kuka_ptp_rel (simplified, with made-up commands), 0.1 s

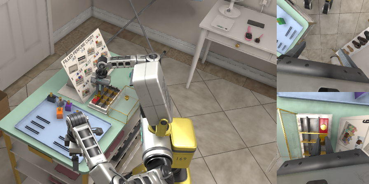R joints 88 100 -98 99 -84 78 -79, 310 -516 833, 4 13 -99, 97 -22 1, 15. L joints 134 36 -103 100 -53 98 -118, 380 136 1107, 0 0 -100, 0 100 0, 110. Torso joints 338. Base. Camera 297 901 2207, -11 -72 -69, -99 4 12

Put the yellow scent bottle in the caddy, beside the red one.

R: PTP_REL {A1 0.01, A2 0.01, A3 0.02, A4 0.00, A5 0.04, A6 0.07, A7 -0.04}
R: GRIP(29.7)
